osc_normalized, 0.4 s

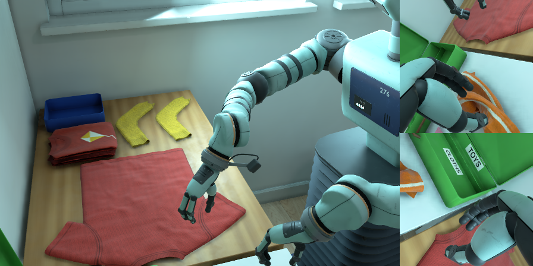R 656 84 909, 0 0 -100, 96 29 0, 34, tips 13 16 104, 18 63 106, 3 63 105. L 559 264 908, 0 0 -100, -86 51 0, 36, tips 13 -15 105, 18 -63 105, 3 -63 105. Base. Camera 907 691 1536, -32 -78 -53, -92 38 0

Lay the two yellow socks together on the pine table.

[0.002, 0.001, -0.001, 0.000, 0.000, 0.000, 0.16, 0.000, 0.000, 0.000, 0.000, 0.000, 0.000, 0.000, 0.000, 0.000, 0.001, 0.001, -0.001, 0.000, 0.000, 0.000, 0.12, 0.000, 0.000, 0.000, 0.000, 0.000, 0.000, 0.000, 0.000, 0.000, 0.252, -0.174, -0.305]
